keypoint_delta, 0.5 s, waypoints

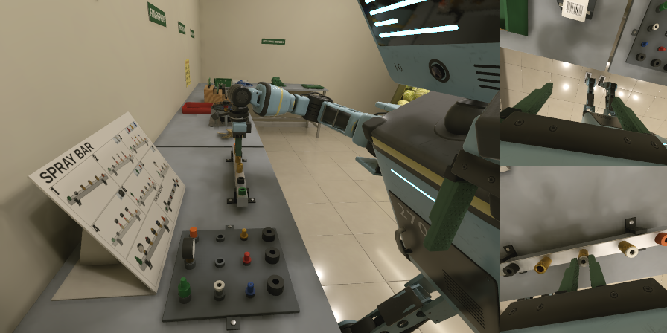R -31 348 879, 1 100 0, -11 0 99, 19. L 193 155 126, 0 100 0, -10 0 99, 110. Base. Camera 1303, 2 42 91, 100 -4 0

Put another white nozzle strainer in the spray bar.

R500501500502499486498499514 B500500500
